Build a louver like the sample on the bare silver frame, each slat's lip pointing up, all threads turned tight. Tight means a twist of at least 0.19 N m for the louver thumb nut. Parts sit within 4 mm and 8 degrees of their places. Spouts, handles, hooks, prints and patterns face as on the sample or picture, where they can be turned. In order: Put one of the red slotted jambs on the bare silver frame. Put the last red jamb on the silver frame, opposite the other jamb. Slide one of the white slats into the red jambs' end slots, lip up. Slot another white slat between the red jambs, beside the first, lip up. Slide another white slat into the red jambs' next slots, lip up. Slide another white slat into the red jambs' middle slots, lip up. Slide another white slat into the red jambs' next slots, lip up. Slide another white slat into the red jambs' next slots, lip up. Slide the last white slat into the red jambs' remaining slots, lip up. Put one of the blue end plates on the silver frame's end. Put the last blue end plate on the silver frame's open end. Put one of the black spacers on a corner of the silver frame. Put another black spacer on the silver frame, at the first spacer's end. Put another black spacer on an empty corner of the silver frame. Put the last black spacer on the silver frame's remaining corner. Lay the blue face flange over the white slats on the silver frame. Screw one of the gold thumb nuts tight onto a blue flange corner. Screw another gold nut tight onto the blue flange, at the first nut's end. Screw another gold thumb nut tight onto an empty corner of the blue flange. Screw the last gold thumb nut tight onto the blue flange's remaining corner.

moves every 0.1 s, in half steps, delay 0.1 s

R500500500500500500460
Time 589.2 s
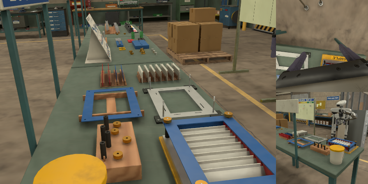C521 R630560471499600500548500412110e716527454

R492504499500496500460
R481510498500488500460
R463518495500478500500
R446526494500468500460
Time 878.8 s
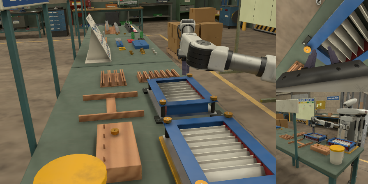C521 R555597560500600500457500410038e553553470

R437502399500474500500
R438502397500474500500
R437500399500474500500e498510410
R437500399498474499500
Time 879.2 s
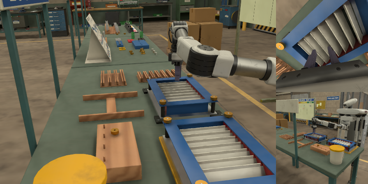C521 R542597539500600500474500403038e550554450

R437500399498474499500
R437502399500474500500
R437502399500474500500
R437502399500474500500
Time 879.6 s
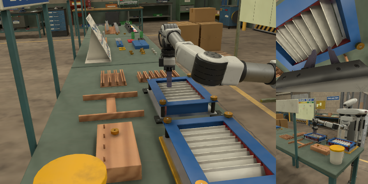C521 R530597519500600500492500400038e551555432

R437500399500474500500
R436500400500474500500
R436500400500476500500
R437502399498476499500
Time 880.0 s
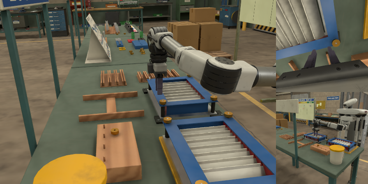C521 R517598498500600501511501401038e555556417

R435502398498474499500
R435500398499474502500
R437500399499474502500
R437500399499474502500
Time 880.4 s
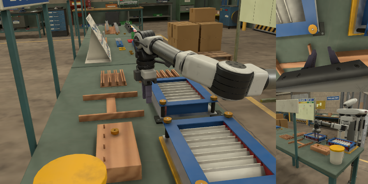C521 R503598478500600501528500404038e559556408

R436500400500474500500
R435500400500474500500
R436502400499476502500
R438506401499476502500
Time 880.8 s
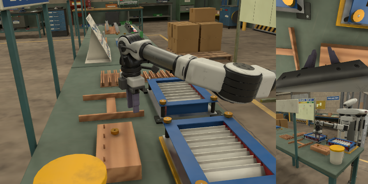C521 R490598457500600501545501411038e562556403

R448512414499478502500
R462518438500484500500
R477518464500490500500
R489512484
